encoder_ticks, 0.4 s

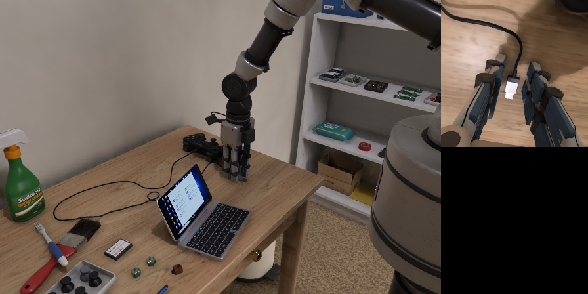R joints -14 59 93 0 28 16, 526 120 782, 0 0 -100, -4 -100 0, 30. Torso joints 77. Camera -28 873 1362, 55 -68 -48, -77 -64 1
1894,2722,3102,2048,2367,2226,30,77

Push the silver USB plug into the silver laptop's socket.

1894,2723,3099,2048,2369,2226,9,77
